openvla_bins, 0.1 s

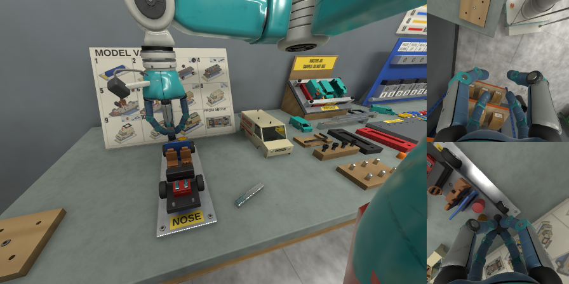R -99 -29 333, -1 85 52, -24 -51 83, 10, tips 0 -10 121, 13 0 123, 0 14 122, -10 0 122. L -392 41 -46, -1 85 53, 98 10 -16, 44, tips 0 29 123, 29 0 123, 0 -28 123, -29 0 123. Base. Head -41 32. Camera 250, 0 -85 -53

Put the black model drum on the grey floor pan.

129 129 129 130 128 128 1 128 127 129 128 129 128 129 128 128 127 129 129 128 128 128 128 128 128 89 128 128 128 128 128 128 128 128 128 128 128 128 128 128 128 128 128
